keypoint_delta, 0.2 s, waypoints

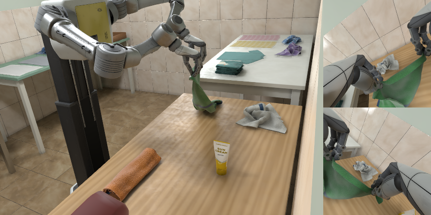R 117 395 1230, 9 99 6, 98 -8 -16, 0, tips 17 42 135, 26 57 137, 9 55 135, -11 51 131. L 160 392 1398, 6 99 -9, -95 9 30, 0, tips 17 -40 135, 26 -56 136, 7 -54 136, -11 -51 131. Base. Camera 686, -4 42 91, 100 9 0

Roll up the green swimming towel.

R501474477502500499502500498t507545474i492472486m496486493r500500500 L506474475501500500501500499t506456475i492525487m498515491
